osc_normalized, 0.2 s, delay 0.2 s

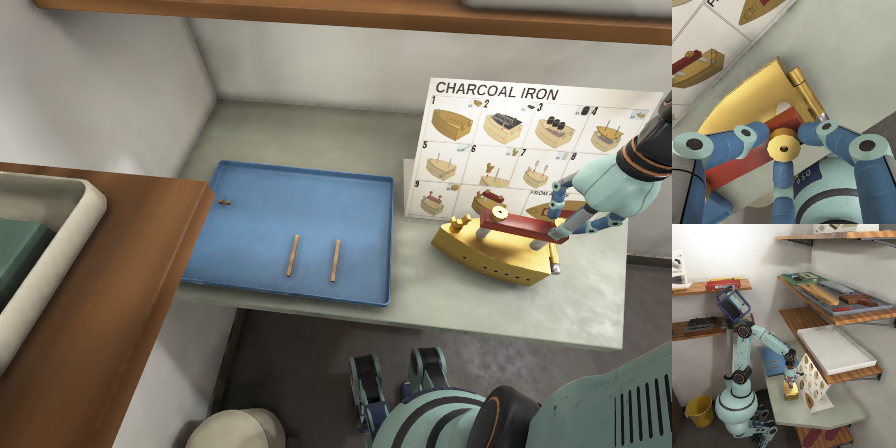R 264 -222 161, 0 0 -100, -99 -10 0, 28, tips 0 -23 146, 19 11 147, -19 10 146. Base. Head -7 59. Camera 48 202 597, 51 -6 -86, -11 -99 0

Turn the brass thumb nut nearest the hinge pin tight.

[0.000, 0.000, 0.000, -0.001, 0.000, 0.662, 0.58, 0.000, 0.000, 0.000, 0.007, 0.003, 0.000, 0.000, 0.000, 0.000, 0.000, 0.000, 0.000, 0.000, 0.000]
